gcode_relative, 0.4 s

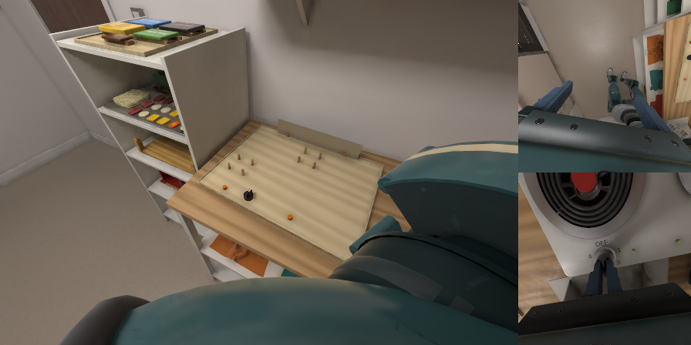R -169 -762 132, 1 -1 -100, -89 -45 0, 9. L 328 295 493, 0 0 -100, 0 -100 0, 110. Base. Head -34 46. Camera 96 -46 564, 58 -39 -72, -56 -83 0

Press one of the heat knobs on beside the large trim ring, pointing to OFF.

T1 G91 G1 X-0.8 Y0.6 Z-4.1 A0.0 B0.0 C0.0 S0.0
